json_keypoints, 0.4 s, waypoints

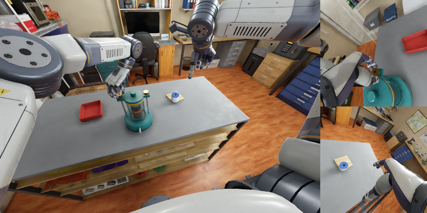R 536 -300 332, 0 0 -100, 65 -76 0, 96, tips 15 -12 123, 24 105 124, 6 106 125, -10 40 66, -21 39 60. L 587 67 234, 0 1 -100, 51 -86 -1, 23, tips 16 -27 124, 24 -64 125, 6 -65 125, -10 -43 56, -22 -42 51. Base. Camera 129 -21 567, 68 -18 -71, -26 -97 0
{"right": {"points": [536.4, -300.0, 452.2, 498.5, -255.8, 332.3, 573.3, -344.4, 332.0], "thumb": [15.1, -12.3, 123.0], "index": [23.9, 105.4, 124.4], "middle": [6.0, 106.3, 125.3], "ring": [-9.8, 39.8, 66.3], "little": [-21.4, 39.2, 59.7]}, "left": {"points": [587.6, 66.0, 353.5, 598.3, 48.6, 233.4, 576.5, 85.3, 233.7], "thumb": [15.6, -27.1, 124.5], "index": [24.4, -64.4, 125.4], "middle": [5.7, -65.3, 125.5], "ring": [-9.9, -43.3, 55.5], "little": [-21.8, -41.9, 50.7]}, "base": [0.0, 0.0, 0.000]}

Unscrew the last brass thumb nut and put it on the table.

{"right": {"points": [535.7, -300.3, 452.4, 497.8, -256.0, 332.5, 572.7, -344.6, 332.3], "thumb": [14.9, -12.0, 123.1], "index": [22.6, 105.7, 124.2], "middle": [6.1, 106.3, 125.3], "ring": [-9.9, 40.0, 67.0], "little": [-21.0, 39.4, 60.0]}, "left": {"points": [587.0, 66.7, 355.0, 579.9, 41.8, 234.9, 594.3, 92.3, 235.1], "thumb": [15.4, -22.8, 124.2], "index": [24.2, -70.3, 125.2], "middle": [5.7, -70.3, 125.5], "ring": [-9.8, -40.2, 63.3], "little": [-21.0, -39.9, 56.9]}}
